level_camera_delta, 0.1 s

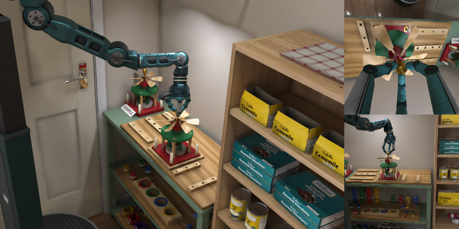R 62 936 1678, -2 97 25, -6 -25 97, 23, tips 0 -19 152, 17 10 151, -18 10 152. Base. Camera 1193, 2 50 87, 100 -4 0

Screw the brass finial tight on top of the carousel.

R501500500500558500485t500506498i491495496m510494495 B500500500
